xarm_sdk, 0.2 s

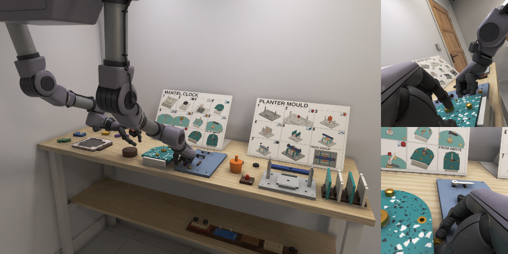R 422 -209 16, 20 39 -90, 90 -43 1, 1, tips 15 34 124, 21 57 125, 5 44 67, -12 41 60, -27 38 55. L 379 -18 95, 1 -65 -76, -43 68 -59, 6, tips 15 -32 124, 22 -61 125, 5 -44 74, -11 -40 66, -27 -38 59. Base. Camera -583 -695 511, 88 38 -28, 40 -92 2
right.set_servo_cartesian([422.5, -209.3, 16.3, 179.1, -26.0, 65.2])
right.set_gripper_position(8)
right.move_thumb(15.2, 34.2, 124.0)
right.move_index(21.3, 56.7, 125.0)
right.move_middle(5.0, 43.6, 66.6)
right.move_ring(-11.6, 41.5, 59.7)
right.move_little(-27.1, 37.7, 54.8)
left.set_servo_cartesian([379.5, -17.8, 94.9, -142.4, -15.9, -159.7])
left.set_gripper_position(50)
left.move_thumb(14.9, -31.6, 124.3)
left.move_index(21.7, -60.9, 125.0)
left.move_middle(5.0, -43.7, 73.9)
left.move_ring(-11.3, -40.5, 65.9)
left.move_little(-27.1, -38.1, 59.2)
base.move(0.0, 0.0, 0.0)

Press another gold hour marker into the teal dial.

right.set_servo_cartesian([422.0, -211.3, 20.0, 179.1, -26.0, 65.2])
right.set_gripper_position(0)
right.move_thumb(16.2, 37.0, 123.1)
right.move_index(21.4, 53.4, 123.9)
right.move_middle(5.0, 43.5, 67.0)
right.move_ring(-11.4, 41.6, 59.5)
right.move_little(-27.1, 38.7, 54.0)
left.set_servo_cartesian([379.5, -17.9, 95.0, -142.4, -15.9, -159.7])
left.set_gripper_position(47)
left.move_thumb(14.9, -31.9, 124.2)
left.move_index(21.8, -60.9, 125.0)
left.move_middle(5.0, -43.8, 73.8)
left.move_ring(-11.4, -40.5, 66.0)
left.move_little(-27.2, -38.0, 58.4)
